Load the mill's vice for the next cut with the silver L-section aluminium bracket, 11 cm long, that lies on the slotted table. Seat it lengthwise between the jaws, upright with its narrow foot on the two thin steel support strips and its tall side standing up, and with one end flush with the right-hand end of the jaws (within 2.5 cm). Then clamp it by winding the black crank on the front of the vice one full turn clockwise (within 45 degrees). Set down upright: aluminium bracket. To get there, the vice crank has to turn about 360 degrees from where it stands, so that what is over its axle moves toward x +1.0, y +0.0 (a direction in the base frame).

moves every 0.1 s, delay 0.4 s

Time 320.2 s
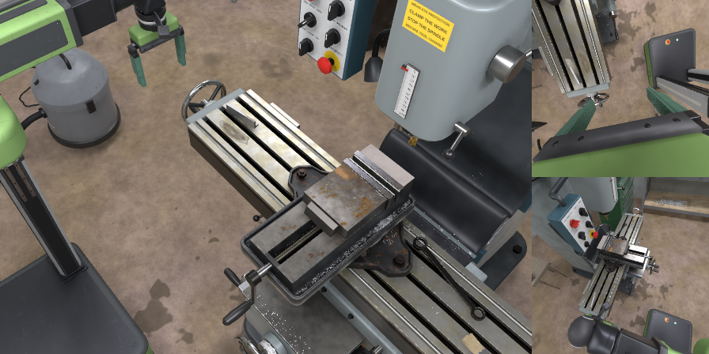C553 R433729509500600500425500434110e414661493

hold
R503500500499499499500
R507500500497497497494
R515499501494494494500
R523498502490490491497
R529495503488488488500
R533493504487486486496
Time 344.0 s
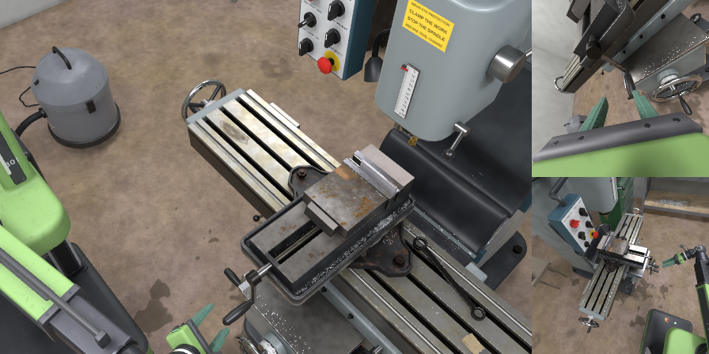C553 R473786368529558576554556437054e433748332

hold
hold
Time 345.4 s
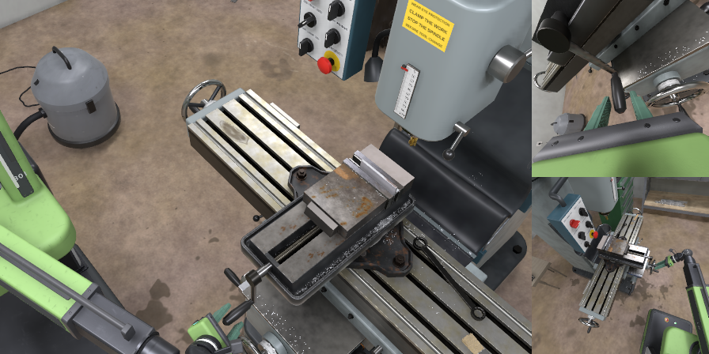C553 R483800379527564572557549434042e443758344

R501500500500500500495
hold
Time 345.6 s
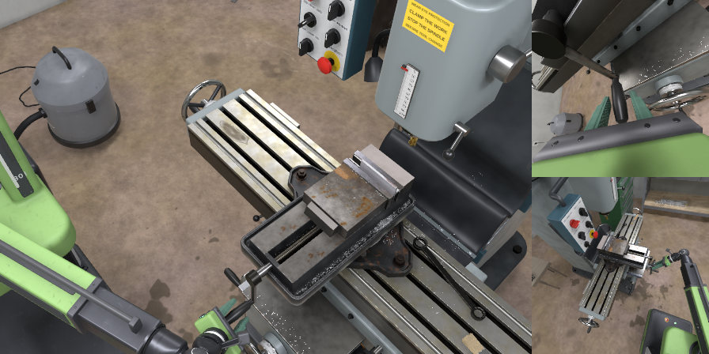C553 R484801381527565571558548434042e445758346

R500500500500500500495
hold
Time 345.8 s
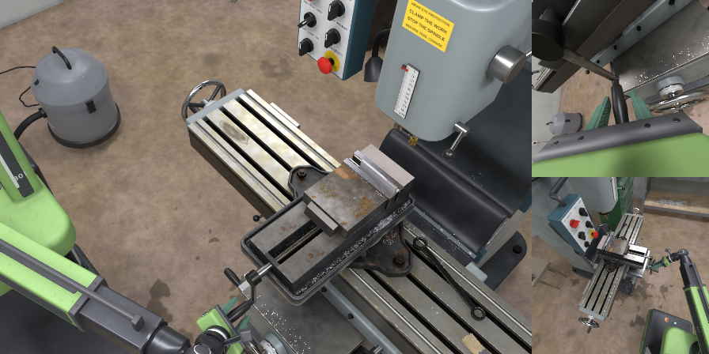C553 R485801382527565571558548434042e445758346

R500500500500500500495
hold
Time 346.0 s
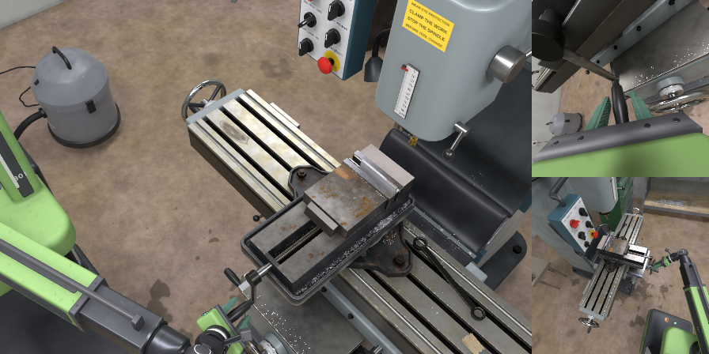C553 R485801382527565571558548434037e445758346

R500500499500500500495
hold
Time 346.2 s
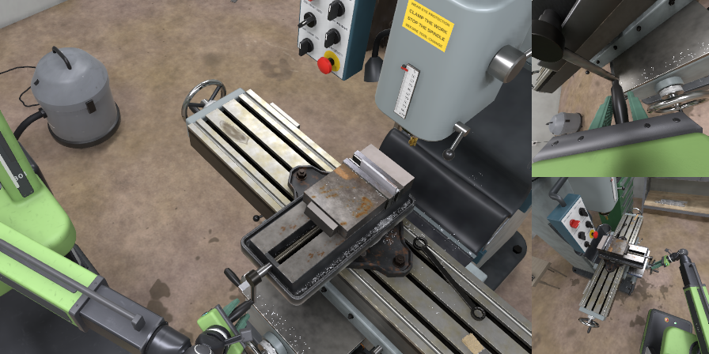C553 R485801382527565571558548434032e445758346

R501500499500500500495
hold
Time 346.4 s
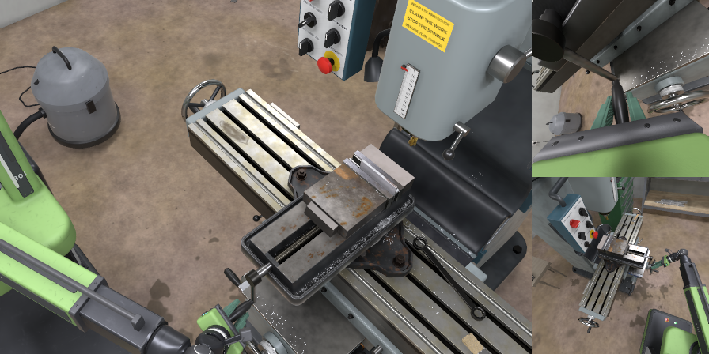C553 R485801382527565571558548434028e445758346

hold
hold
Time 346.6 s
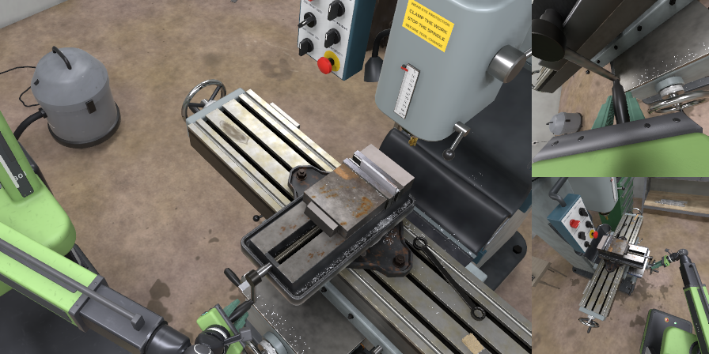C553 R485801382527565571558548434026e445758346

R495500505501500502500
R489499512502500504500
R478494525506499507500
R469488536510500509500
R464478542514501509500
R464469542518503508500
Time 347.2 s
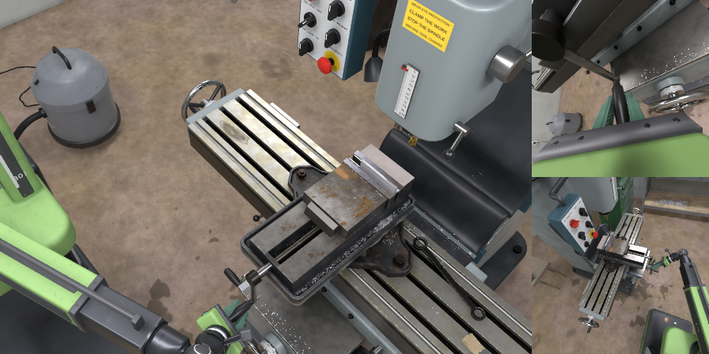C553 R484801383526565571557549434026e444758347

R470464536520505509500
R475461531522506509500
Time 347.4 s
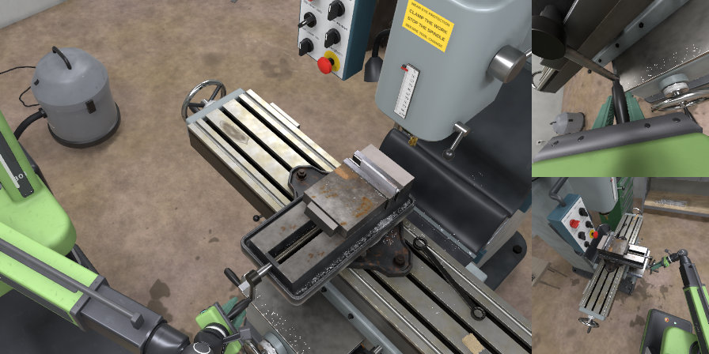C553 R481801386523564573555553436026e442758349

R480459525522507509500
R485458519522508509500
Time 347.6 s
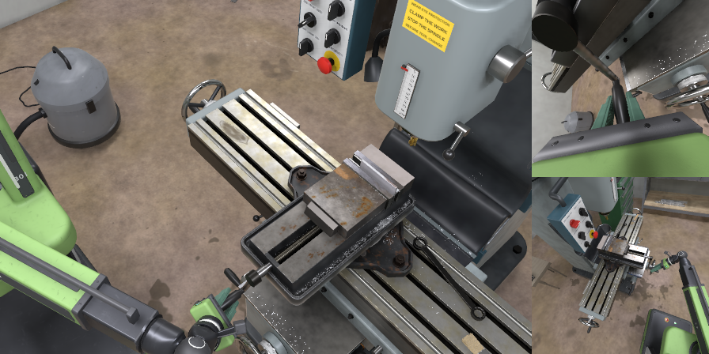C553 R474796394521557579550563441026e438758352

R489459515522508510500
R492459511522508511500
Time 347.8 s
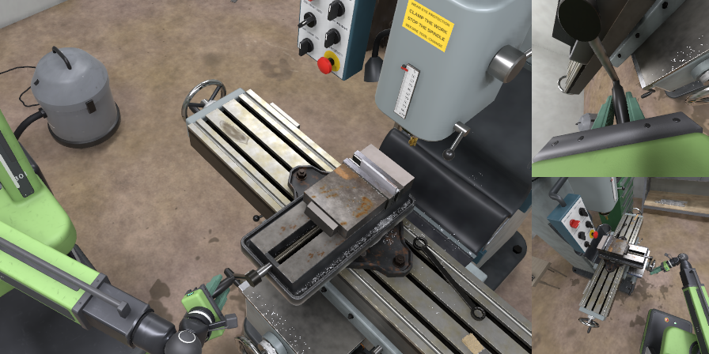C553 R471792398521551584546570446026e434758354

R494460507521507512500
R497460504521507512500
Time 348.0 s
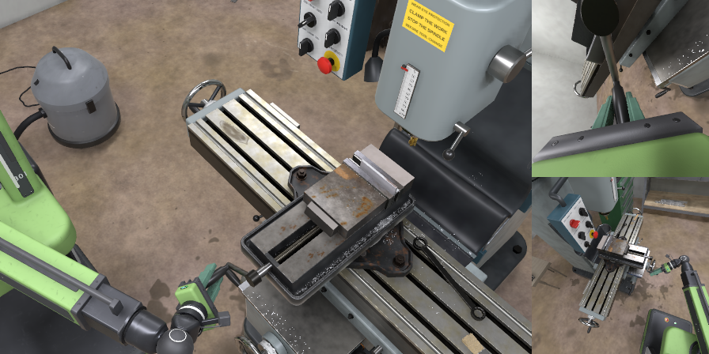C553 R468786402522541588540579453026e430758354

R499461501520507513500
R501463499520508513500
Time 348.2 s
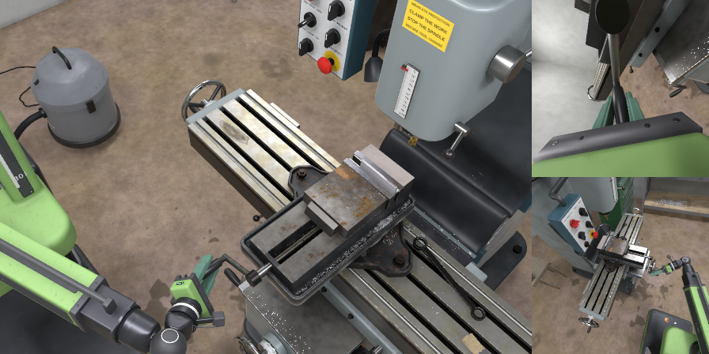C553 R467779404524532592532586461026e428758355

R503466497519507514500
R504468495519507514500
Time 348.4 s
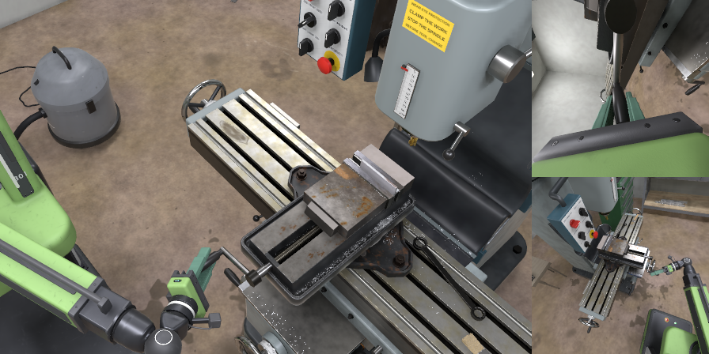C553 R466771405527521594522594473026e426758354

R505470494519506515500
R506471493519506515500
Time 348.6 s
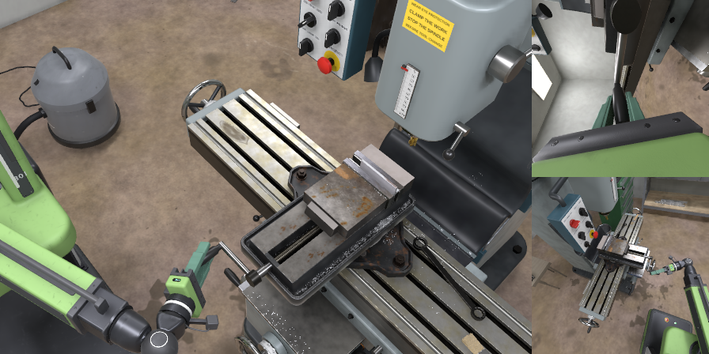C553 R466767405529514595516597481026e424757354

R507473491519505516500
R508474491519505516500
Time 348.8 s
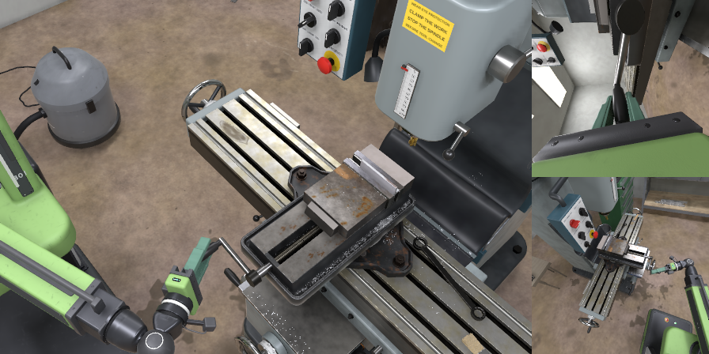C553 R467761405532507595507599491026e423757354

R508475490519505516500
R509477489519505516500
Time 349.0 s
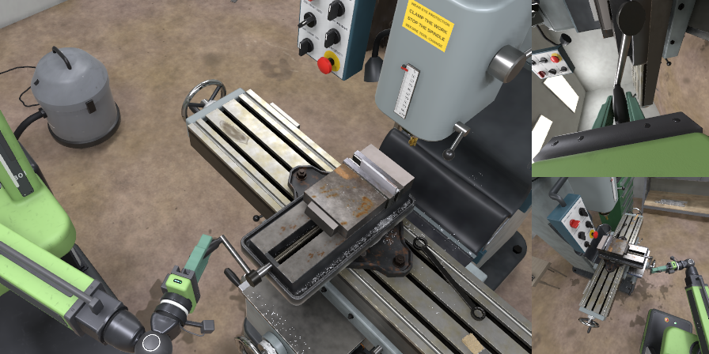C553 R468756403536498593496600504026e422757354

R510478488519504517500
R510479488519504517500
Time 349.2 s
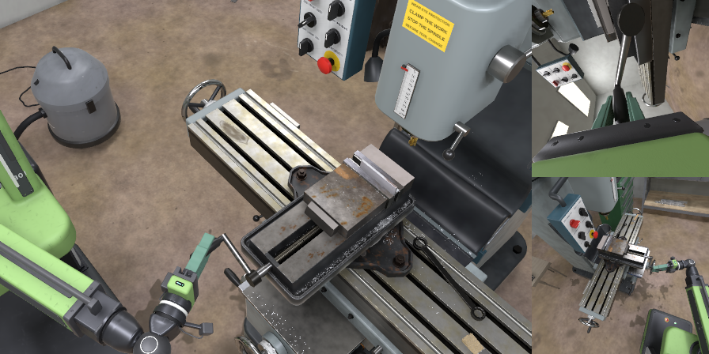C553 R470752402539492592487598514026e422757353

R511480487519503517500
R511481486519503517500
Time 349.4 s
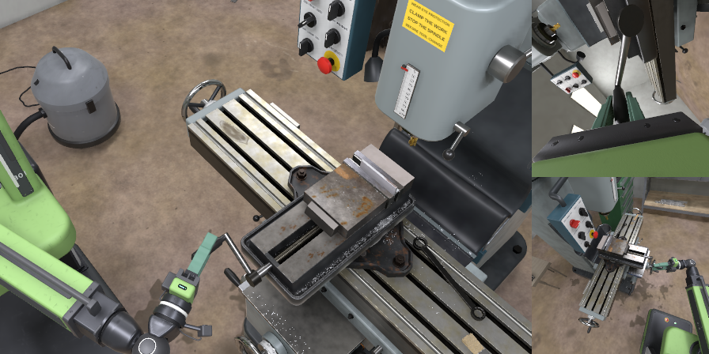C553 R471749400541488590480596522026e421757353

R512482485519502517500
R512484485519502517500
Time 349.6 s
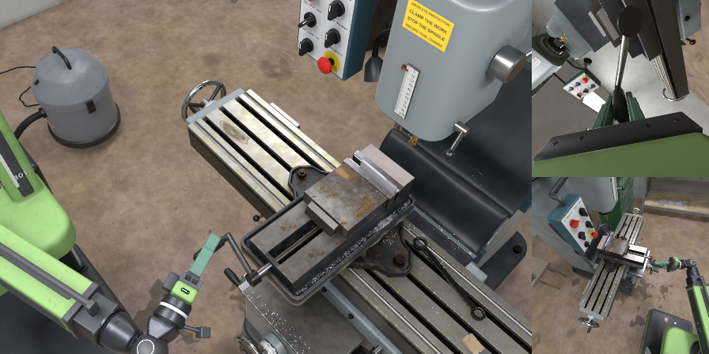C553 R473745398545482587469589534026e421757352

R513485484519502517500
R514486483519502517500
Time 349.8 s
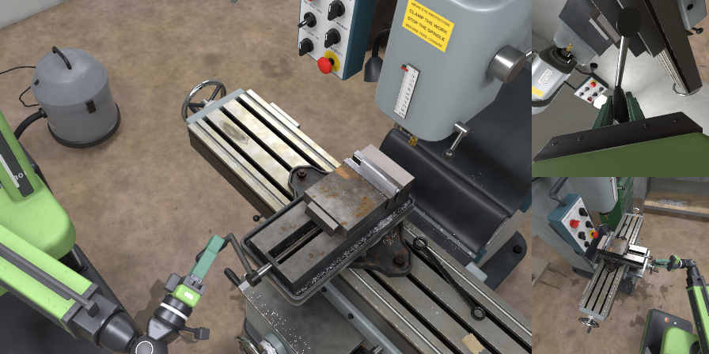C553 R476743396549478585461582543026e421757352

R516487482519502517500
R518488480519502517500
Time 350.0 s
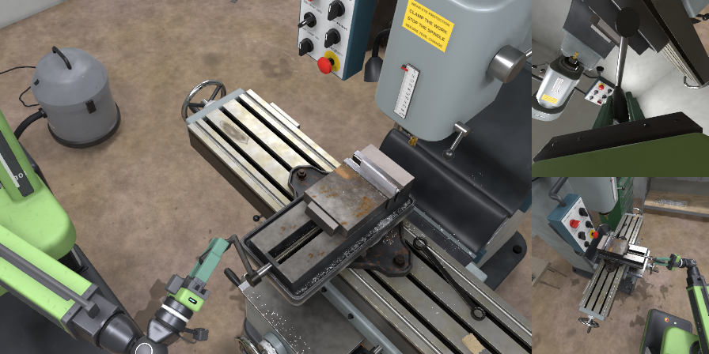C553 R477741394551476582456575549026e421757351

R520491477518501518500
R522494475518501518500e507504490
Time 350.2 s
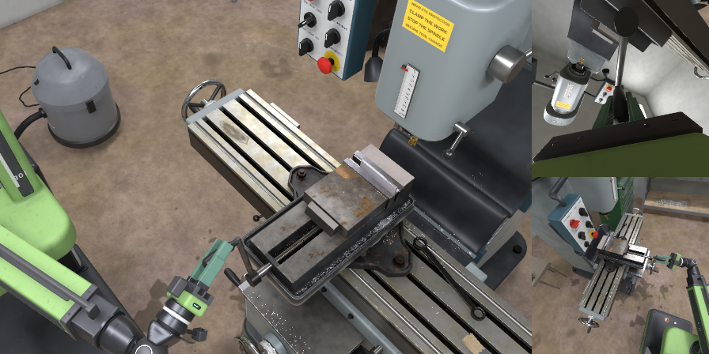C553 R480738390555472578448562559026e421757351

R525499471517502519500e510504486
R528504468516502519500e511505483
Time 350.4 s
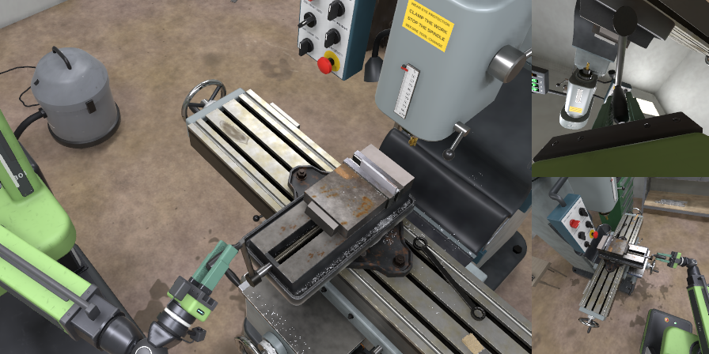C553 R482737388558470576444553564026e422757350

R532513464512502521500e514504478
R534522461508502522500e517504472
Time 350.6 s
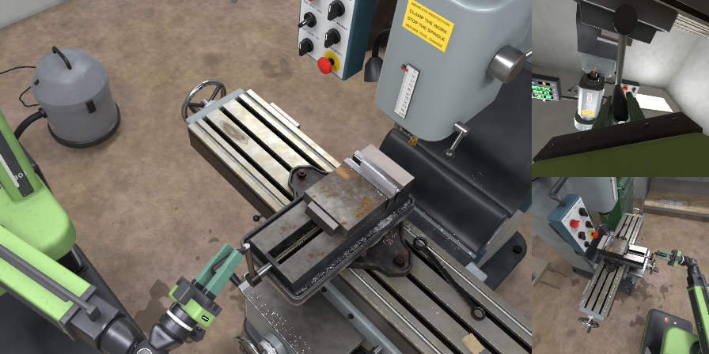C553 R486735383562468572438537570026e423757349

R534534461502502523500e519504469
R532544463496502522500e518504468
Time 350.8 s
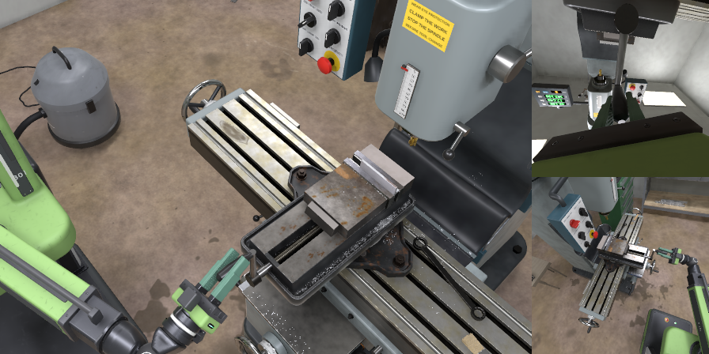C553 R489735380565468569436526572026e425757347

R527552468491502522500e517505471
R521558473487502521500e515504476
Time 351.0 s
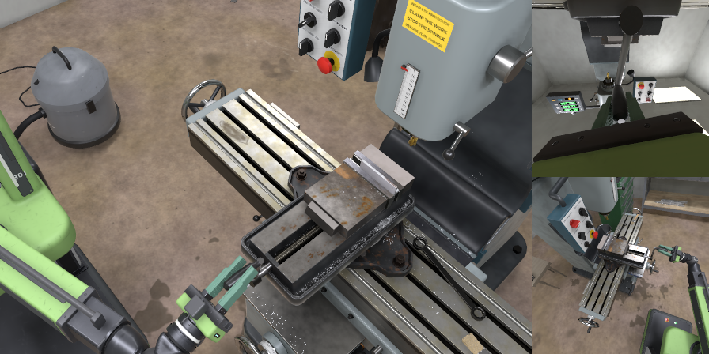C553 R494737375569470566434513574026e428757343

R514562480483501521500e512504482
R509563485481501520500e510504490
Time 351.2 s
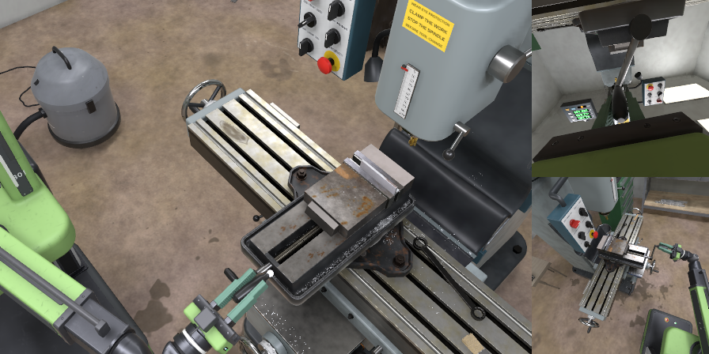C553 R499742369572478565433503575026e431757338

R503567492481500520500e508502497
R498563496480500520500
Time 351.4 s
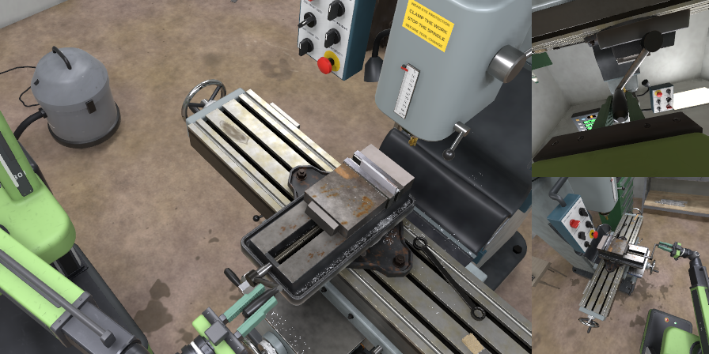C553 R504752364575492566434498575026e434757333

R492561502481499520500e504503512
R488557507481499520500e503502518
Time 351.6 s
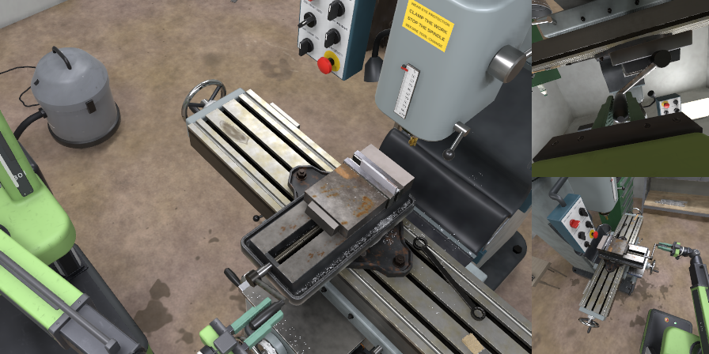C553 R506759361575503566434497575026e436757331

R482557513481498520500e502504525
R478555518481499519500e500504533
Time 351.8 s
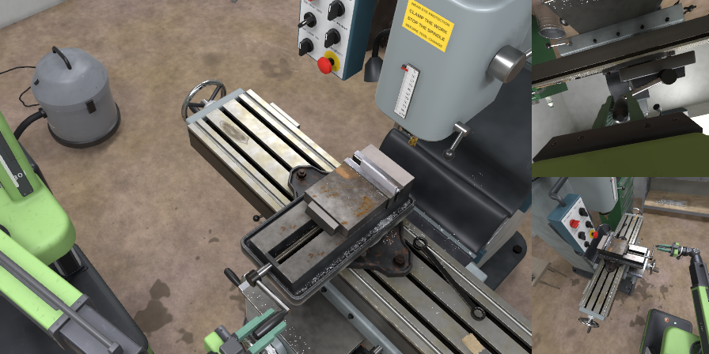C553 R507771360574521564435497576026e437757331

R473551525481499519500
R469546531482499518500e493503548
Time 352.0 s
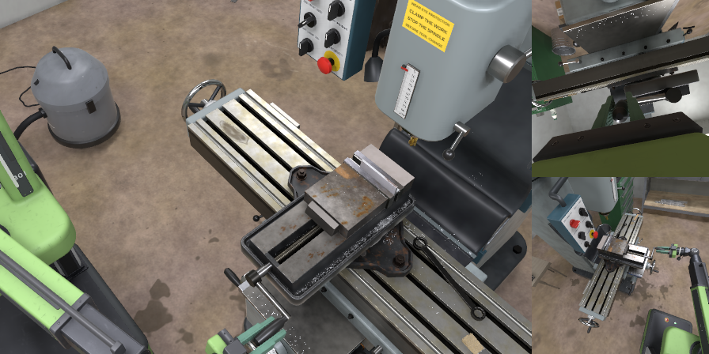C553 R506778360572531562435498576026e438757333

R465538536484497516500
R463529540487497512500e484504550
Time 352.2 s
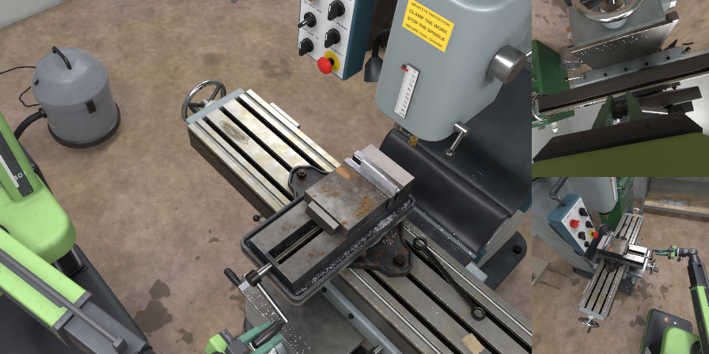C553 R504787361567545559435497576026e438757337

R468524538490498508500e481504545
R472511532494499505500
